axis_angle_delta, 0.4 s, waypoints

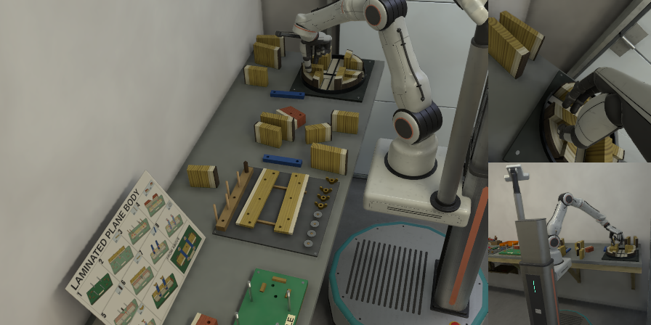R 512 -456 944, 0 -2 -100, -1 -100 2, 35, tips 21 38 176, 33 95 178, 9 95 178, -14 58 91, -31 56 81. Base. Camera 51 1382 2164, 30 -67 -68, -94 -32 -9

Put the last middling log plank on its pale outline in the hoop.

position: 0.0 0.0 1.1; gripper: 3.5; thumb: 0.0 0.0 0.0; index: 0.0 0.0 0.0; middle: 0.0 0.1 0.0; ring: 0.0 0.0 0.2; little: 0.1 -0.1 0.3
base: 0.0 0.0 0.0
